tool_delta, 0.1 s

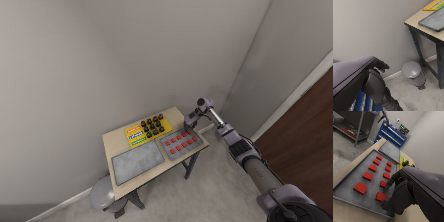R 162 679 500, 0 100 -1, -94 -1 -34, 16, tips 15 25 124, 22 68 125, 5 44 74, -11 40 66, -27 38 59. L -394 663 -90, 0 100 0, 66 0 -75, 96, tips 15 12 123, 26 -105 124, 5 -106 125, -16 -106 122, -40 -102 103. Base. Head -41 45. Camera 722, 0 70 71, 100 0 0

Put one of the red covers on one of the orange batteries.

R500500504500500500501t501500500i500501500m500500500r500500500l500500500 B500500500
